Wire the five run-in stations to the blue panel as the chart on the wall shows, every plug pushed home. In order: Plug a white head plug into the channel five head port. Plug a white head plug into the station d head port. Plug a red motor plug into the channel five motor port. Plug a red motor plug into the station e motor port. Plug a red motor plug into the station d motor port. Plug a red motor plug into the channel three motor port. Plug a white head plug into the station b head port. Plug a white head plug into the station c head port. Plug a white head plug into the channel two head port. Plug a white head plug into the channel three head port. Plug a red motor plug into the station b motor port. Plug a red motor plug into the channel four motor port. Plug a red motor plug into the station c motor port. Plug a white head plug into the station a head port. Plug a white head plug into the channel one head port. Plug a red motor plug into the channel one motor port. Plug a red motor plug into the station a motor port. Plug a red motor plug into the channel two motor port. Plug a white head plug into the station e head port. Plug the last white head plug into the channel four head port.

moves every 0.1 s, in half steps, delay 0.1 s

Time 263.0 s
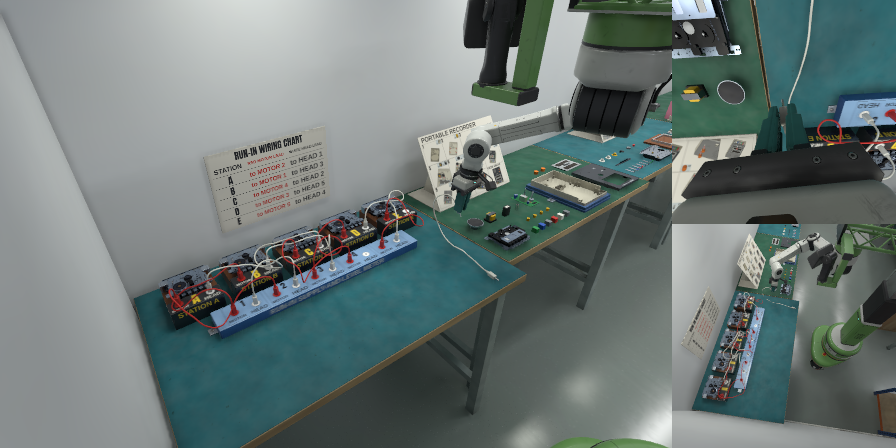C532 R588670543485597517426500433012e669581509

R423492569534488534500e491544488
R418504562530490529500e474542499
R412516551524490525500e451526518
R413528541518492521500e437508532
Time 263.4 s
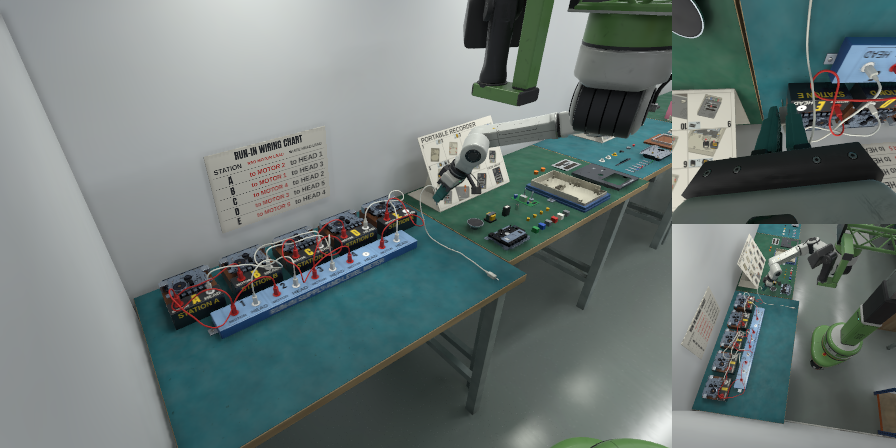C532 R571669558462585536431500427012e664588509

R430536530512494515500e438508529
R454542519507496508500e452520513
R471538513e467526502
R476528509501500502500e469520503
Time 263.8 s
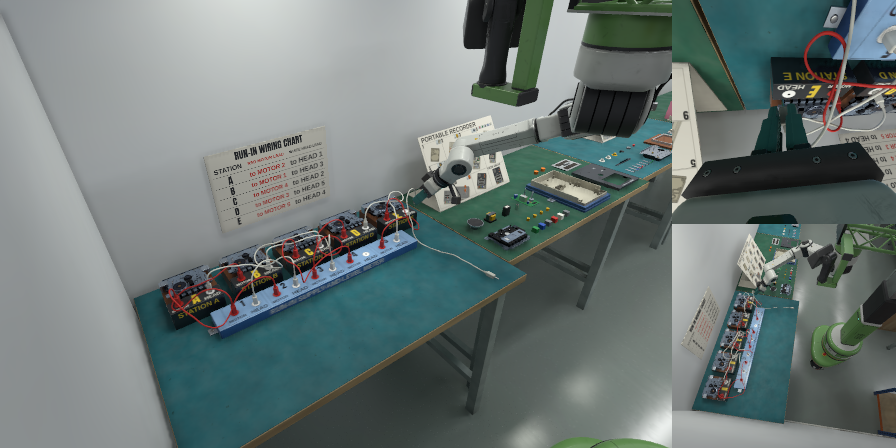C532 R558676564452578541435500424012e653591513

R478516510e472510506
R480508509e475504507
R481502507e479500508
R489500504
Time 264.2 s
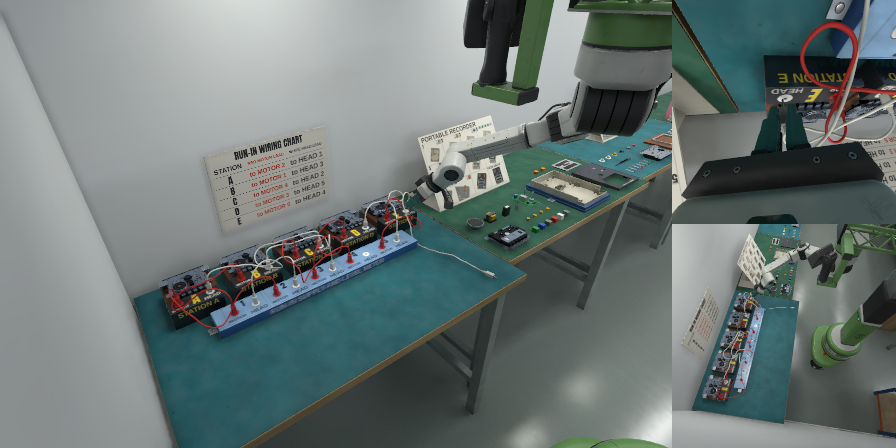C532 R553679566452577541435499424012e647592515

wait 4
R500500500
hold
hold
R500502500
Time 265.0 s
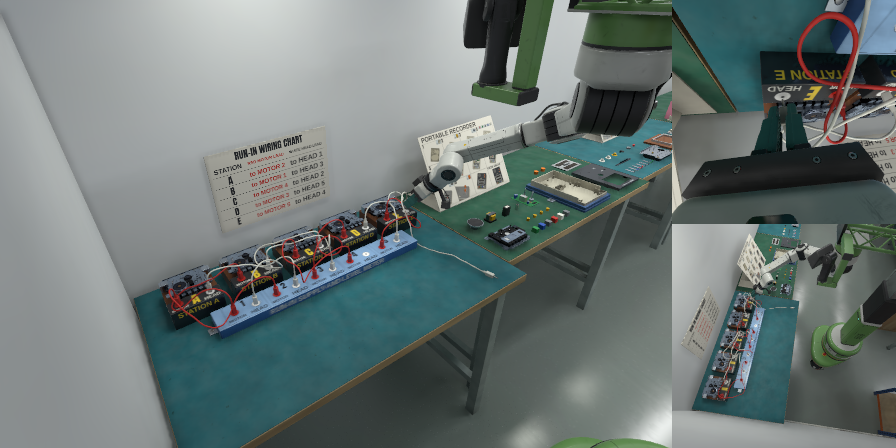C532 R552679566452577541435500424012e647592515

R500504500
R498510501
R498516501
R499518498
